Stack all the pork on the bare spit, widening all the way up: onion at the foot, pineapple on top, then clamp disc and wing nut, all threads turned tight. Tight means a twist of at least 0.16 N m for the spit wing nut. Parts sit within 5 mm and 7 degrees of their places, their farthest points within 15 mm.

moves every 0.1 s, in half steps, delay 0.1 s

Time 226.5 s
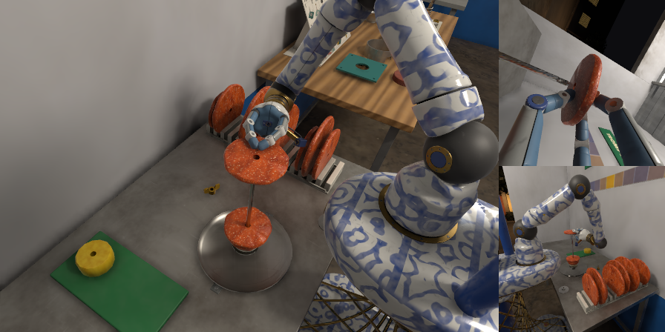C545 R514604371471488405502401512004t500481646i506503646m495503646e566540416

R500512500
R500512500
R500508500504500499500
R500502500509500498500
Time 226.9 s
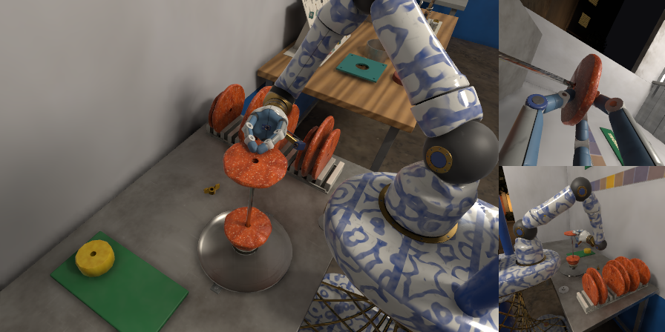C545 R513607371471488405502401512004t500481646i506503646m495503646e565542417

R500500500515500495500
R500502500520500494500
R500504498522500492500
R498506498524500492500
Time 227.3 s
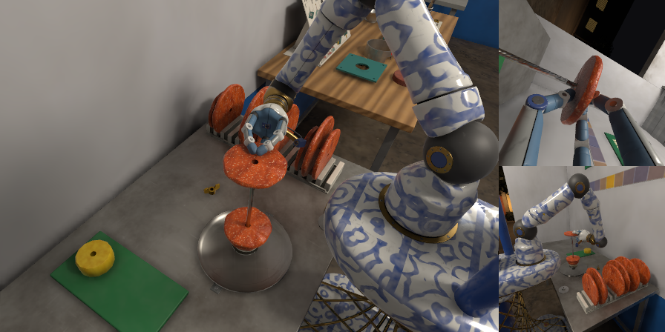C545 R513607371471498404499400503004t500481647i506503645m495503646e566538414

R498506500526500493500
R500506500524500494500
R500504500519500496500
R500504500515500497500
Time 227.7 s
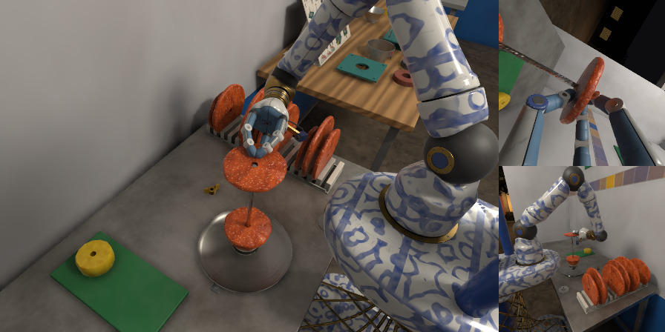C545 R513609370471514405494401487004t500481647i505503645m496503646e567531408

R500504500509500498500
hold
hold
R500502502
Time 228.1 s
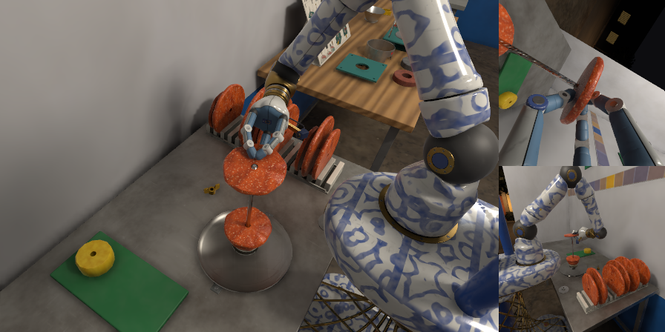C545 R513609370471520406492402481004t500481647i506503645m496503646e567528406

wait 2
Rt500511495i488493492m513492491
Rt500499500i499500500m501500500
Ri501500500m499500500
Rt500499500i501501500m499501500
Rt500499499i501501499m499501499
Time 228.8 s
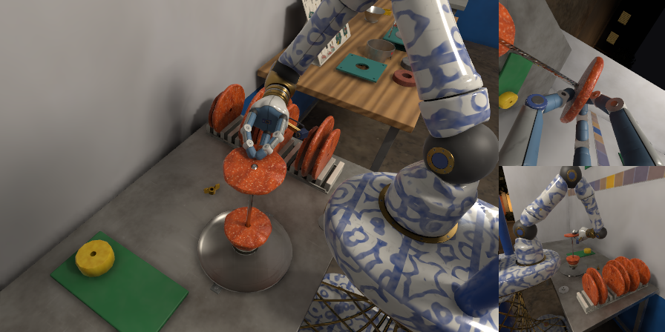C545 R513609371471521406492402481008t500479647i507504646m494504647e567528406

Rt500498499i502501499m498501499
Rt500492499i511506500m489505500
Rt500487500i516509501m482509500
Rt500484500i520511501m479512500
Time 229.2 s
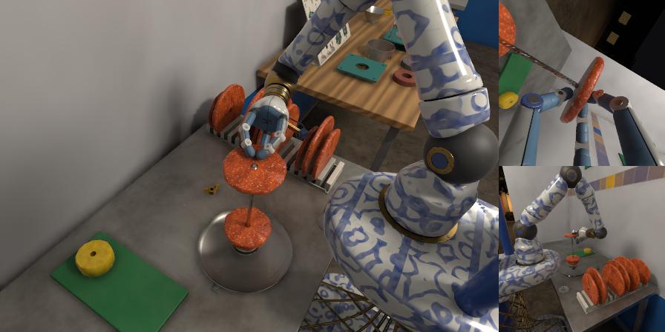C545 R513609371471521406492402481020t500474646i512507646m489507646e567528406

Rt500483500i519511500m480512500
Rt500483500i518510500m482511500
Rt500482500i517510500m483510500
Rt500485500i515508500m485508500
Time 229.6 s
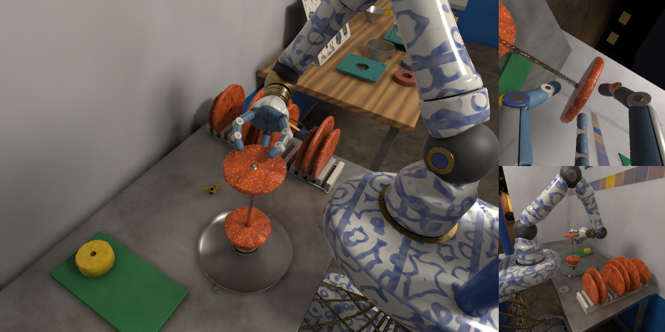C545 R513609371471521406492402481068t500453647i534520646m466520646e567528406

Rt500492500i510506500
Rt500498500
Rt500502500
Rt500504500
R500502500t500503500
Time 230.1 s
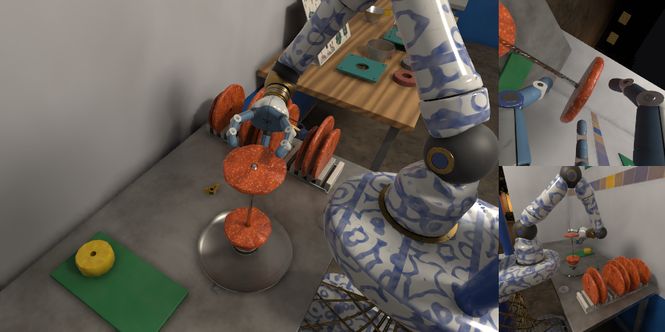C545 R513609371471521406492402481093t500443647i546527646m454527646e567528406

R500502500502500498500
R500502502509500498500
R502502502513500496500
R502500502517500495500
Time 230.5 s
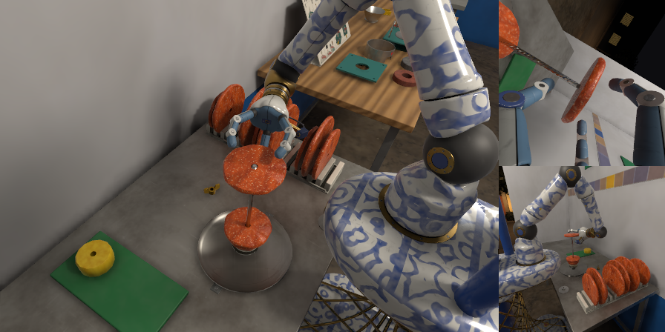C545 R513610371472525407491403477092t500446647i547527646m453527646e567527405

R500498502520500494500
R500498500522500494500
R500500498522498494500
R500500500524498494500
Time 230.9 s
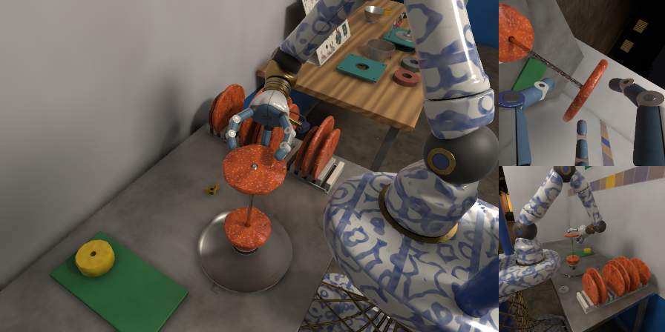C545 R513610371473539412487408464092t500446647i547527646m453527646e569522399

R500498502526500493500
R502496500526500493500
R500496498526500493500
R500498498526500493500
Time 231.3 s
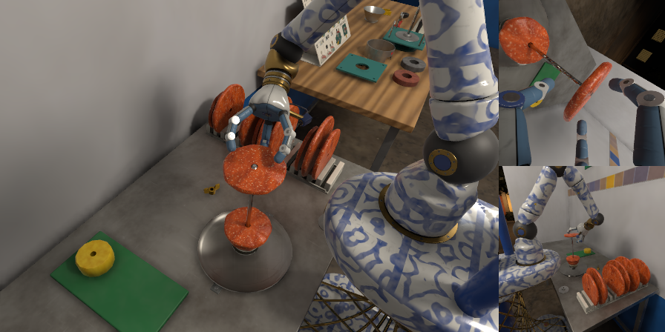C545 R514611372476555420483416448092t500446647i547527646m453527646e571516391

R500498498528500493500
R500496498528498493500
R499496496528498491500
R499496496528500491500
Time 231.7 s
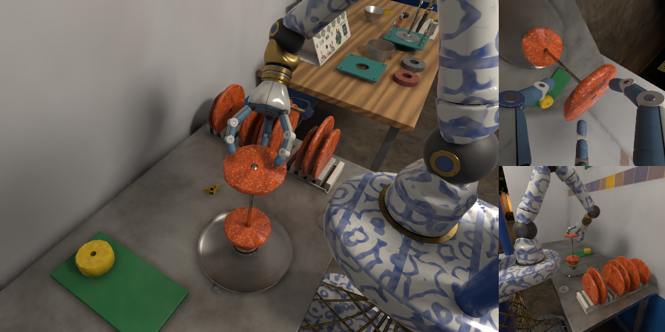C545 R514611372480571432479429432092t500446647i547527646m453527646e574511382

R499496496526500493500
R501494496525500495500
R499494494524498492500
R500494492524498492500
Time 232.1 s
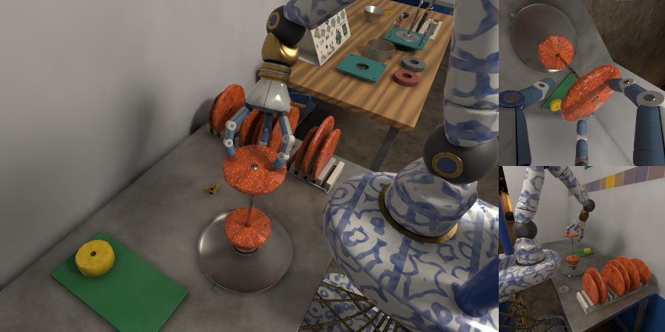C545 R514610371484583447476444421092t500446647i547527646m453527646e578507373

R497494493522500494500
R499494494519500496500
R500496492517500495500
R498496491517500495500
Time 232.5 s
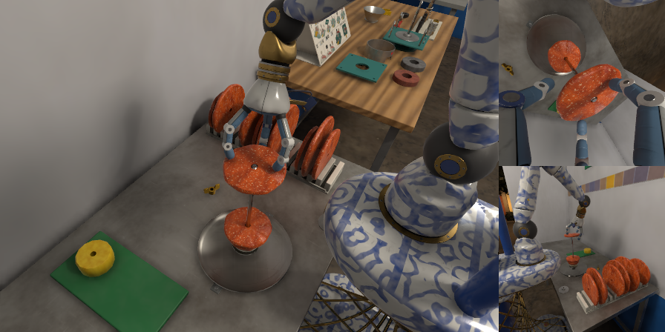C545 R514609370488591460474458413092t500446647i547527646m453527646e580505367

R499498494511500496500
R500502498
R500508502
R501512504
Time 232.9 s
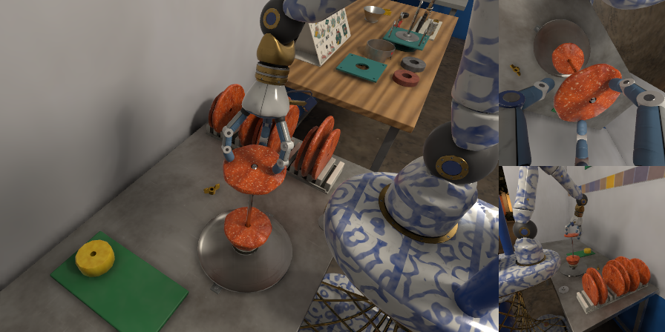C545 R513609369490593466473464411092t500446647i547527646m453527646e581505365

R501516504
R501522504502500500500
R502522502i500497501
R500518500m499497501
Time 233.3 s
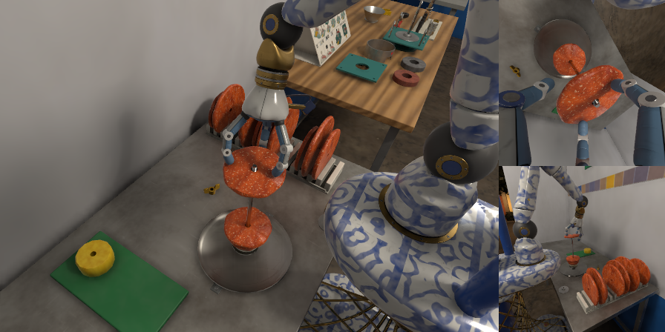C545 R514612370490593466473464411094t500446647i547530646m453529646e580505366

R500512500i500495501
Rm499496501
Ri500494500
Rm499495500
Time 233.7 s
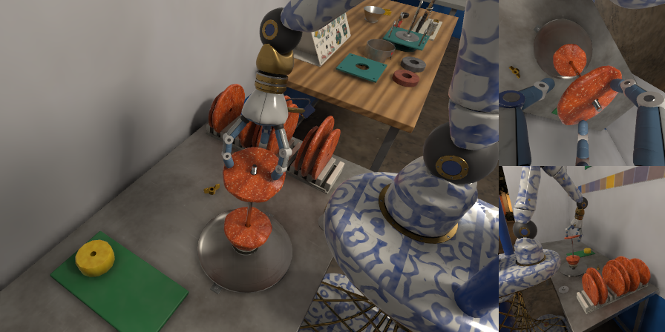C545 R514614370490593466473464411094t500446647i547529647m453529647e579505367

Ri501494500
Rm499495500
R500508502
R500518502i500496500
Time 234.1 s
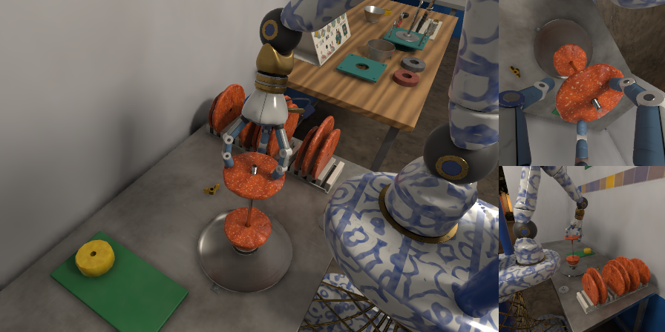C545 R514614370490593466473464411093t500446647i547527647m452527647e579505367

R500536500m500497500
R500560500
R500578500
R500586500i499498500m501498500
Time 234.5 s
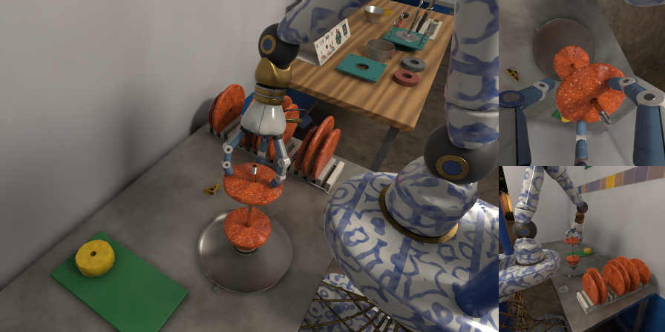C545 R514622370490593465473464411093t500446647i548526646m452526646e575507370

R500588498
R500590498
R500588498i498498500
R500588498m501498501
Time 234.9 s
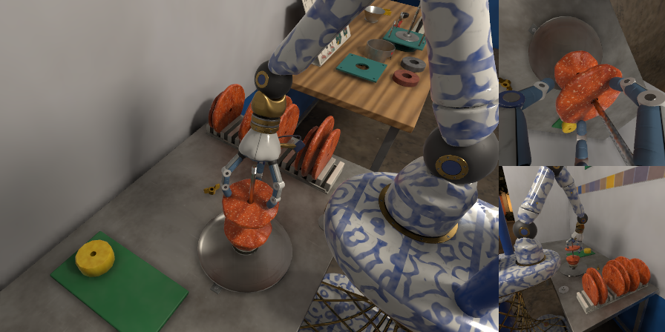C545 R513639370490593465473464411093t500446647i548527646m452527646e565513378

R500580498e450544535
R500568500i498497501e458540528
R500556500e467534524
R500542500m502497500e476528520
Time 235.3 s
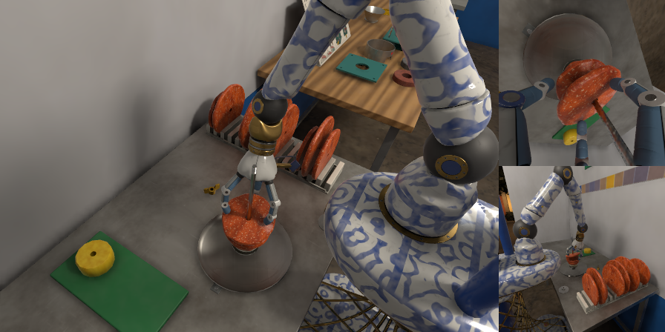C545 R513654370490593465473464411094t500446647i548528646m452527647e556522386

R502530498i497497501e483520513
R500520498e488514508
R500514500e491510504
R500514500m503498501e490508500
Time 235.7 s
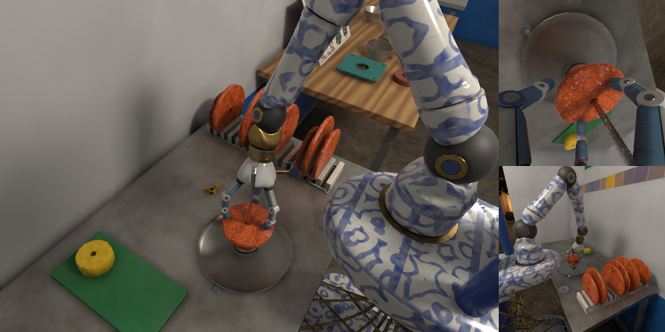C545 R514658370490593465473464411093t500446647i547527647m452527646e553525389

Re490506498
hold
hold
R500506498i497496501
R502496502t500502500i496496501m504496501
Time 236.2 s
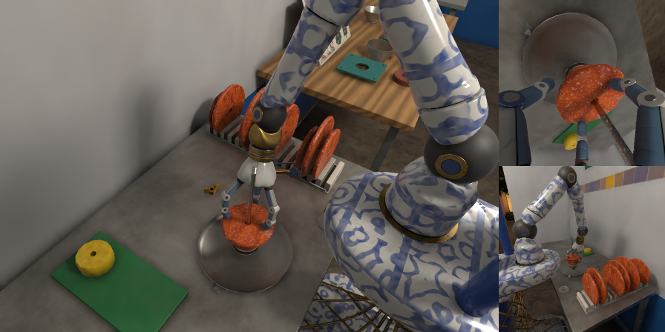C545 R514658370490593465473463411094t500446647i547528646m452528646e553526390

R505480517t500508500i493495500m508495500
R509462536t500511500i490494500m510494500
R517450556500504498500t500511500i490495500m510495500
R521448569499508496500t500511500i489494500m511494500
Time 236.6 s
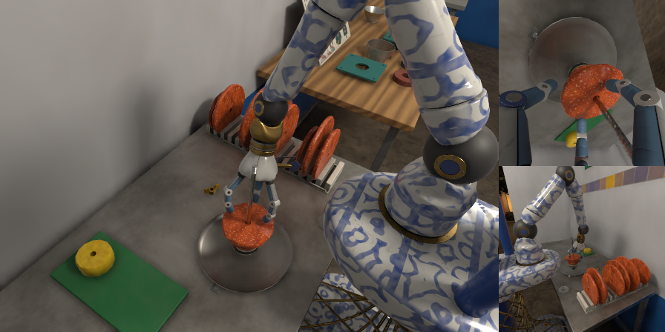C545 R515654373490594466473465410079t500452647i541523647m458524647e556522388

R519454571497518493500t500512500i489494500m511494500
R514464562496528489500t500512500i489494500m511494500
R511472547495540485500t500512500i488494500m511494500
R507480536494546480500t500512500i489494500m511494500
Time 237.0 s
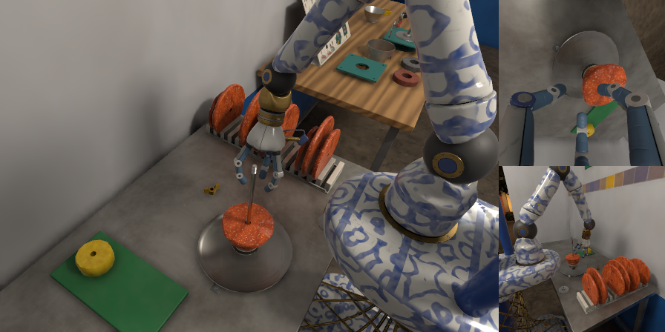C545 R519644387490593466461464415051t500466647i529517647m471517647e564518388

R504482531494550478500t500509497i489493495m511494496
R504482531494552478500t500502500i498498500m502499500e493498486
R504480533494552478500t500502500i497498499m503498499
R504478533496550479500t500512496i485492493m515491493
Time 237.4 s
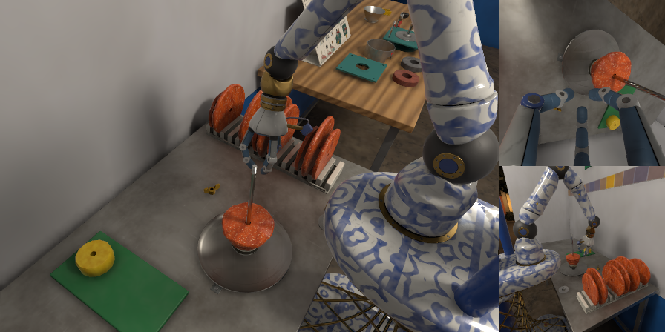C545 R520640394490593465429469437026t500478645i517510645m482511645e564517386

R501478537496550479500t500501501i500500501m500500501
R501478537496552479500t500504499i496498499m504498499
R502476543496552479500t500495503i508505504m493504504
R501472545496550477500t500497501i505503502
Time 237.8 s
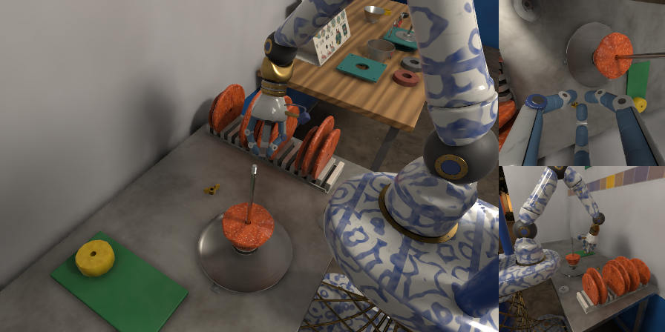C545 R520635402491593465407480469017t500482646i513508645m486508645e563516384

R501472547496548477500
R499472547498550479500m498501501
R499474547498550479500
R500476543498550479500
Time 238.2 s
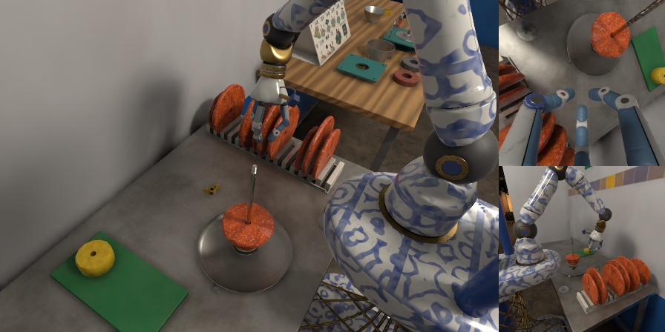C545 R521629412493594465400495505025t500479647i518510646m483510647e562517385

R498478540498550477500
R498478540500550478500
R498478540502550478500
R498480540502550480500
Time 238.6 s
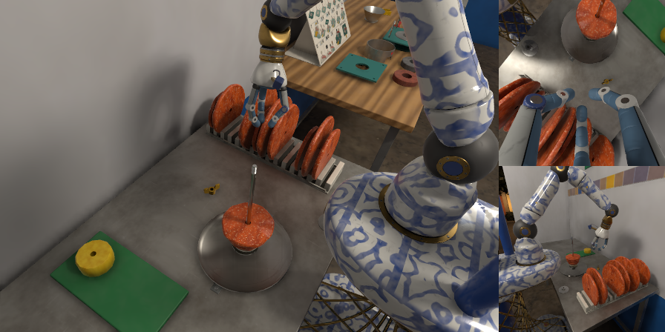C545 R521624420496594466409510540025t500479647i518510646m482510647e559519386

R498480540500550480500
R498480540500550478500
R498480540502552478500
R498482540504552478500
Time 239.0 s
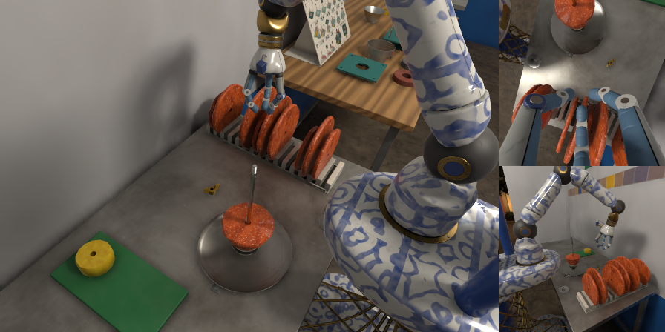C545 R520620429498595467432523570025t500479647i518510646m482510647e556522387

R499484538504550480500
R497484538504550480500
R497484536504550480500e476522506
R499486536504550480500
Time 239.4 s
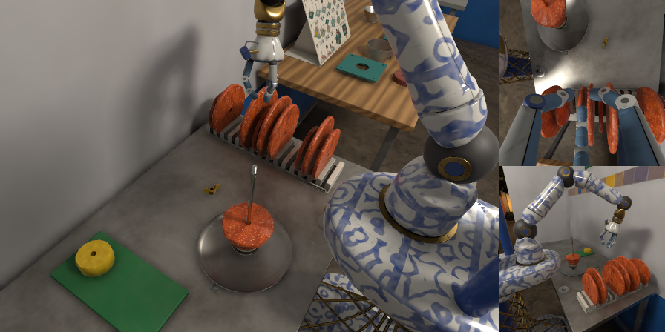C545 R520616437501595470467529590025t500479647i518510646m482510647e553525389

R499488535506550481500
R499488535506550481500
R497488534506552479500
R497490534506552479500
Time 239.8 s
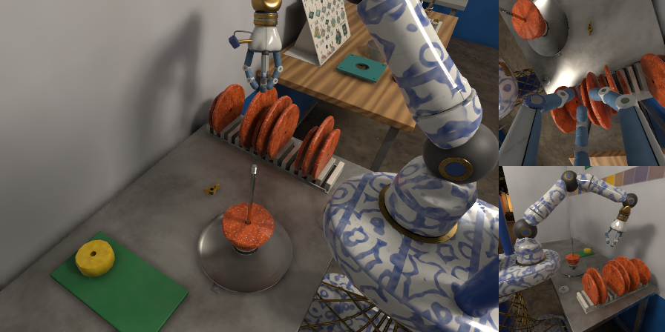C545 R520613445504596472505528596025t500479647i518510647m482510647e549530391

R498492532508552481500
R498492532510552482500
R498494532510550482500
R497498534508552481500
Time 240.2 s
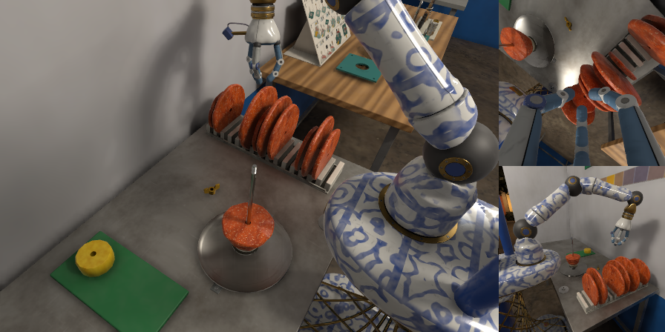C545 R519611452507596474544520588025t500479647i518510647m482510647e545535394

R495500534509552483500
R495500534509552483500
R498502532511552484500
R496506530511552484500
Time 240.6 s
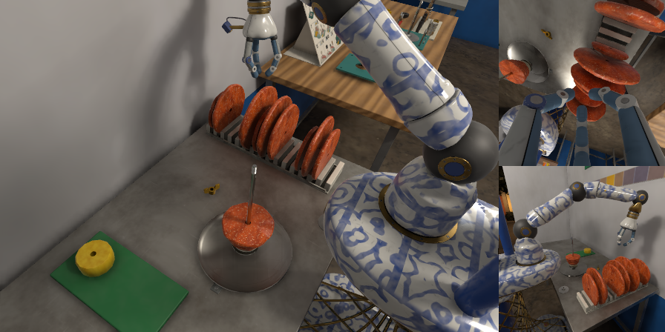C545 R519611459511597477575507566025t500479647i518510647m482510647e543542399

R497508526511552484500
R498508522511552484500
R498510520511552484500
R497514518511550484500
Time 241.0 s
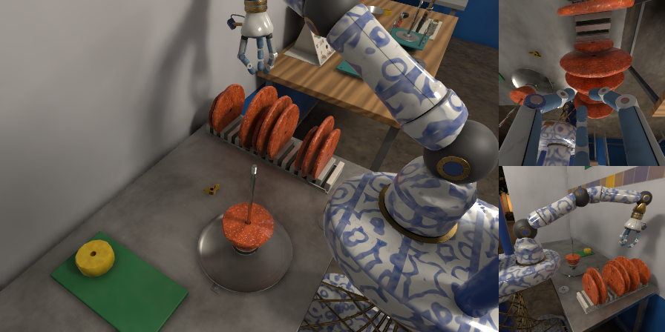C545 R518612465514597480594493533025t500479647i518510647m482510647e542549403

R497516518513552484500
R497516516515552485500
R497518514515552487500
R497522514513550486500
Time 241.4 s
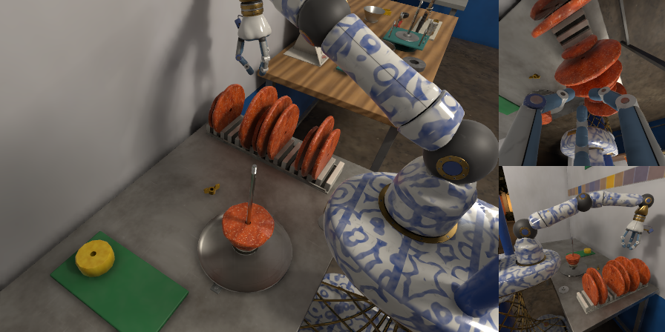C545 R518615469518597482598480495025t500479647i518510647m482510647e541555406

R498524512513548486500
R498526510513546488500
R496522507512538490500
R499520506509526494500
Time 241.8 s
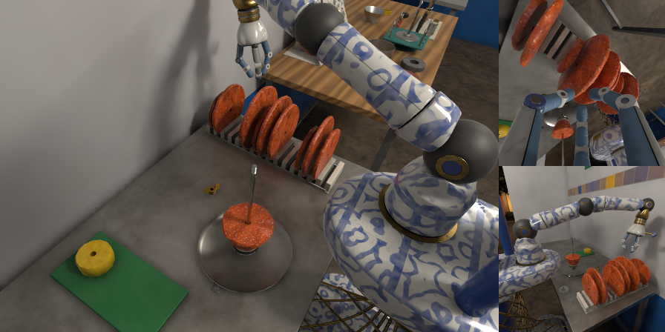C545 R517620471522596484588473460025t500479647i518510647m482510647e540561408

R499516504505514497500
R500508500502506498500
R500502500
R500500500500500500500
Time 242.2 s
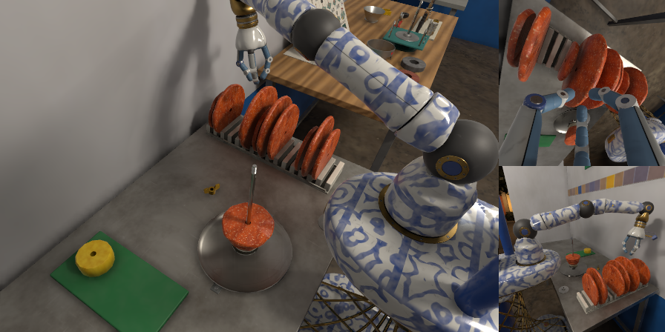C545 R517623472523596485580472447025t500479647i518510647m482510647e539563409

R500500500
hold
hold
R500506500
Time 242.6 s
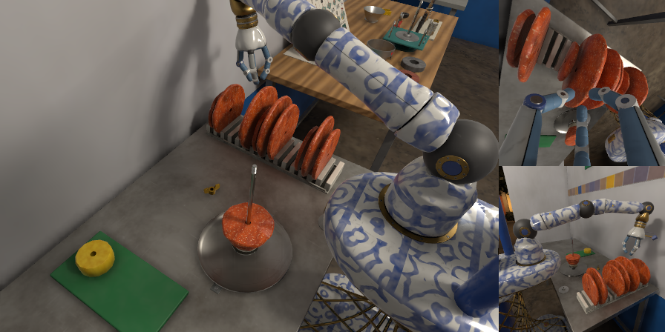C545 R517624472523596485580472447025t500479647i518510647m482510647e539564409

R500514500
R498526500
R498538500
R500548502
